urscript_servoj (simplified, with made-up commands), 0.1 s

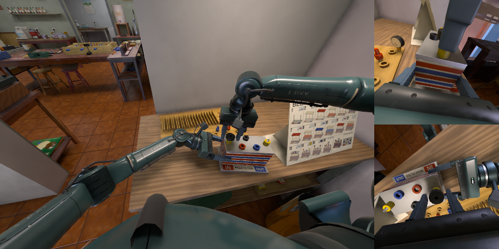R joints 103 61 -103 118 -86 86 -102, 397 -252 144, 0 0 -100, 36 93 0, 46. L joints 53 -3 -76 62 -58 45 -80, 397 -251 59, -27 -92 -29, -96 28 0, 88. Torso joints 417. Base. Camera 111 -18 502, 73 -16 -67, -21 -98 0
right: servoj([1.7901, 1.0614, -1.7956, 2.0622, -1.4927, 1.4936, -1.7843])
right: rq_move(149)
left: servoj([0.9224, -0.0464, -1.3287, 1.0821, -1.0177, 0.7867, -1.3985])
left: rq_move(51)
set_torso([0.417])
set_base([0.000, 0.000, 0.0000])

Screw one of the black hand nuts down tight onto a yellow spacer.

right: servoj([1.7626, 1.0644, -1.7666, 2.0638, -1.5035, 1.5040, -2.2880])
left: servoj([0.9233, -0.0444, -1.3291, 1.0862, -1.0177, 0.7850, -1.3959])
left: rq_move(72)
set_base([0.000, 0.000, -0.0001])
